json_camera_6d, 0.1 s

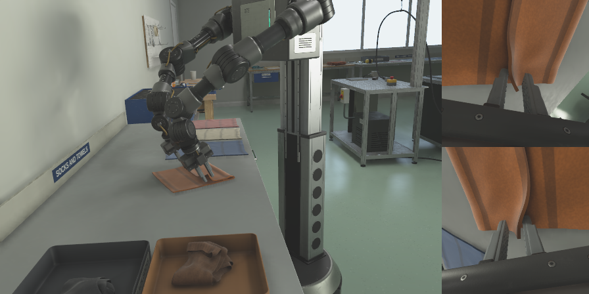R -144 60 1551, 44 81 39, -78 56 -28, 22. L -50 108 1365, 40 78 48, 77 -57 28, 22. Base. Camera 1321, -5 -96 -27
{"right": {"position": [-0.144, 0.060, 1.551], "rotation": [0.443, 0.177, -0.879, -0.778, 0.562, -0.279], "gripper": 0.022}, "left": {"position": [-0.050, 0.108, 1.365], "rotation": [-0.492, -0.257, 0.832, 0.774, -0.567, 0.282], "gripper": 0.022}, "base": [0.000, 0.000, 0.000]}

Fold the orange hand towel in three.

{"right": {"position": [-0.157, 0.053, 1.542], "rotation": [0.449, 0.179, -0.875, -0.795, 0.527, -0.300], "gripper": 0.022}, "left": {"position": [-0.061, 0.100, 1.359], "rotation": [-0.481, -0.255, 0.839, 0.797, -0.526, 0.297], "gripper": 0.022}, "base": [0.000, 0.000, 0.000]}
